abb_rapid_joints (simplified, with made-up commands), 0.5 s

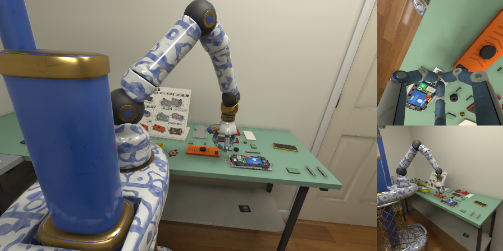R joints 59 37 8 112 -10 31 -46, 324 -339 67, 0 0 -100, 100 5 0, 11, tips 0 -14 133, 11 8 133, -10 6 131. Torso joints 589. Base. Camera -434 -218 504, 92 6 -40, 8 -100 5
MoveAbsJ [58.6,37.2,8.2,112.1,-10.1,31.4,-46.4], v10, fine, tool0;
g_MoveTo 10.5;
Set_thumb [0.0,-13.9,132.5];
Set_index [11.4,8.0,133.2];
Set_middle [-10.2,6.1,131.0];
Set_torso [589.0];
Set_base [0.0,0.0,0.0];

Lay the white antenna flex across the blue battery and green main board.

MoveAbsJ [64.9,49.3,7.2,91.4,-9.2,39.4,-51.8], v300, fine, tool0;
g_MoveTo 6.5;
Set_thumb [0.0,-12.3,131.2];
Set_index [9.1,4.8,131.3];
Set_middle [-10.9,5.9,131.1];
